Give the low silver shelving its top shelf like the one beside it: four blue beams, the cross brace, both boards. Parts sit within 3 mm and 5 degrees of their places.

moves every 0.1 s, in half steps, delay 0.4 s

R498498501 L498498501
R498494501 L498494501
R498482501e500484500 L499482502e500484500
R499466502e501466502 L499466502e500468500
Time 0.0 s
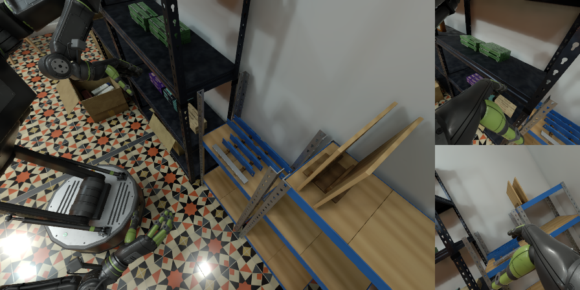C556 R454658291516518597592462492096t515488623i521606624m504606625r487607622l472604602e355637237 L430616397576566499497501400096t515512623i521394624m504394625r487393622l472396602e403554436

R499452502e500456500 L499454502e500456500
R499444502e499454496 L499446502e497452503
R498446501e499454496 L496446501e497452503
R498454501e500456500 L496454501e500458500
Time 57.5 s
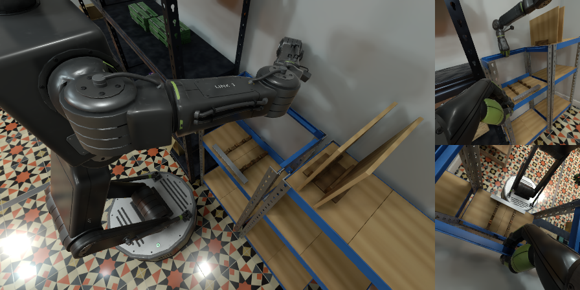C556 R567636396553583519425556464007t515535624i524558626m506556625r490543556l478542550e531568333 L443650377546581465413534464000t514458623i522449626m504451625r488449622l472447610e326603391

R502492499t500502500i500497499m499495498
Rm499494497
Rm499493497
Ri499496499m500493497
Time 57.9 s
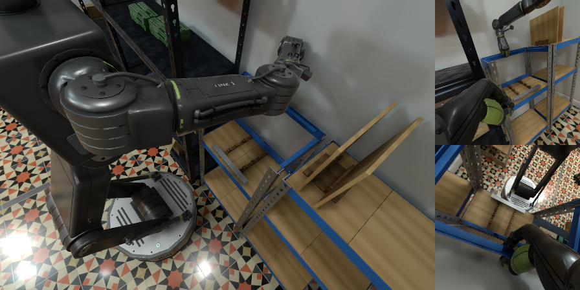C556 R568636396553583519425556463014t515532624i523562626m506561626r490543556l478542550e531568334 L443650377546581465413534464000t514458623i522449626m504451625r488449622l472447610e326603391

R500496500501500498500m500492497
hold
Rm500491496
Ri500496499
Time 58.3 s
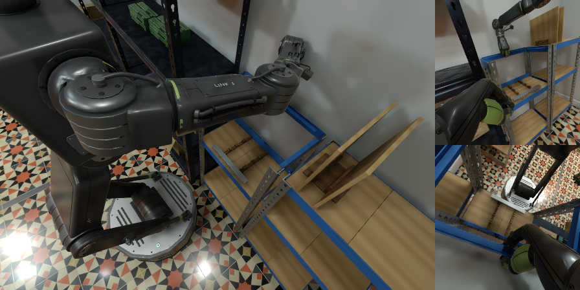C556 R568636396553583519425556464012t515534624i524561626m506561625r490543556l478542550e531568334 L443650377546581465413534464000t514458623i522449626m504451625r488449622l472447610e326603391

R502500499m499490496
R502502499m499490496
R502506499t500502500
R502506499m499491496
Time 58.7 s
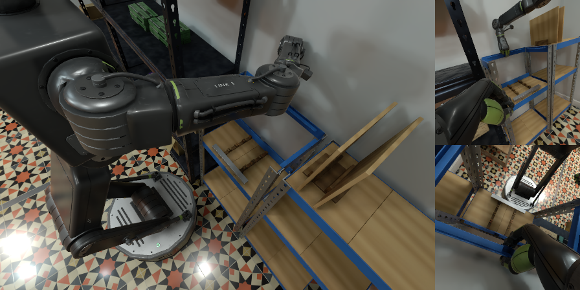C556 R568636396553583519426556464012t515533624i523561626m506560625r490543556l478542550e531568333 L443650377546581465413534464000t514458623i522449626m504451625r488449622l472447610e326603391

R502506499i499498499
R500506500i499499499
R500506500t501503499
R499504498m500492496
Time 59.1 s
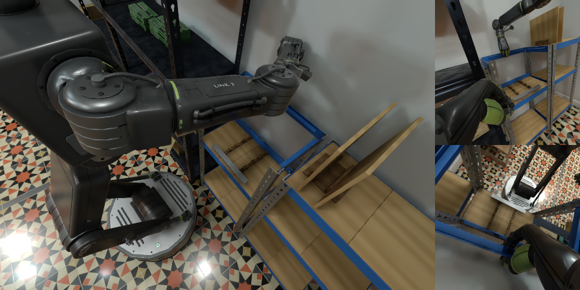C556 R568636396553583519426556464010t515533624i524559625m506558624r490543556l478542550e531568334 L443650377546581465413534464000t514458623i522449626m504451625r488449622l472447610e326603391

R499502498
Ri500500501
Rt502504499i501501501m500492496
hold
